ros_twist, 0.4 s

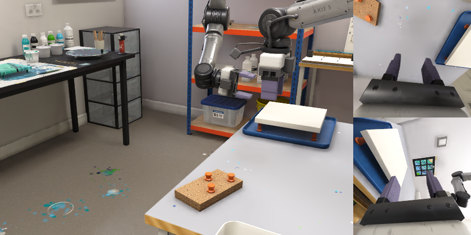R 22 -9 129, -63 77 -10, -7 8 99, 62. L 167 296 204, 0 1 -100, -78 -62 0, 50. Base. Camera 757 1032 462, -38 -86 -34, -92 40 0

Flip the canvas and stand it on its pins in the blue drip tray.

finished: true
